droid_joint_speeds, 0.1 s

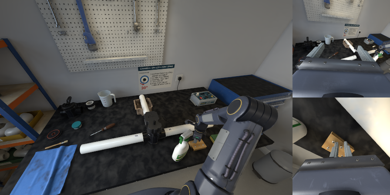R joints 34 31 -4 101 -29 40 121, 373 -469 36, -5 -5 -100, 70 -72 0, 18. L joints 21 -34 -27 107 51 78 97, 283 362 504, 86 -47 -19, -46 -88 10, 110. Torso joints 576. Base. Camera 56 -20 744, 78 -18 -60, -23 -97 0

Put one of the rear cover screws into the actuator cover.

[0.02, -0.04, 0.00, 0.07, 0.00, -0.11, 0.00, 0.91, 0.00, 0.00, 0.00, 0.00, 0.00, 0.00, 0.00, 0.00, 0.000, 0.000, 0.000, 0.00]
